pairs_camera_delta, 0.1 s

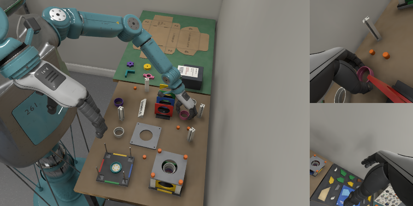R -159 32 498, -3 65 76, 92 31 -23, 96, tips 15 -12 123, 21 106 124, 4 106 125. L 148 57 1238, -3 65 76, -84 -43 33, 44, tips 15 -17 124, 21 -76 126, 4 -75 126. Base. Camera 997, 3 -65 -76

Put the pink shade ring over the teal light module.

L: position x=+0 y=-1 z=-2 grip=-2 thumb thumb_x=+0 thumb_y=+1 thumb_z=+0 index index_x=+0 index_y=+6 index_z=+0 middle middle_x=+0 middle_y=+0 middle_z=+0
